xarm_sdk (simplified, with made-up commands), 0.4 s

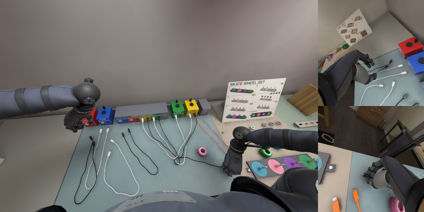R 192 -398 22, -2 -5 -100, -90 43 -1, 8, tips 15 33 124, 24 56 126, 6 55 126, -10 40 66, -22 39 60. L 420 300 244, 5 1 -100, 17 -99 0, 24, tips 15 -27 124, 23 -66 125, 6 -67 125, -10 -40 66, -21 -39 60. Base. Head -7 50. Camera 127 -10 680, 64 -8 -77, -12 -99 0
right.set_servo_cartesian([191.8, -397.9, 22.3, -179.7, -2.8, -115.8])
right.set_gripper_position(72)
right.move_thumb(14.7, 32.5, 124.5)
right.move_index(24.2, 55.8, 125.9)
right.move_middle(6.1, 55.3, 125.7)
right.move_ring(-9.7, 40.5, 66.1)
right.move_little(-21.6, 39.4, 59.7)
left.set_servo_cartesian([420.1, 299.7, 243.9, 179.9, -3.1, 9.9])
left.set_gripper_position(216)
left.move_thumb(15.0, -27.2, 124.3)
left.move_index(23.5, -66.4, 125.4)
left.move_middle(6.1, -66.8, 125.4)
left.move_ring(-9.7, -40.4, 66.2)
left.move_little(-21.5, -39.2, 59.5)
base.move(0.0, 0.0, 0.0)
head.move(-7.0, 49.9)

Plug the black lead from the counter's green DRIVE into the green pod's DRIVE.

right.set_servo_cartesian([192.8, -394.5, 43.6, -179.7, -2.8, -115.8])
right.set_gripper_position(0)
right.move_thumb(16.6, 48.3, 120.4)
right.move_index(22.3, 46.8, 123.3)
right.move_middle(6.1, 52.3, 122.7)
right.move_ring(-9.7, 40.5, 60.9)
right.move_little(-20.4, 39.4, 56.3)
left.set_servo_cartesian([419.8, 300.5, 243.8, 179.9, -3.1, 9.9])
left.set_gripper_position(217)
left.move_thumb(15.1, -27.0, 124.4)
left.move_index(23.9, -66.5, 125.4)
left.move_middle(6.3, -66.6, 125.4)
left.move_ring(-10.2, -40.4, 66.2)
left.move_little(-21.1, -38.5, 59.6)
base.move(0.2, 0.0, 0.0)
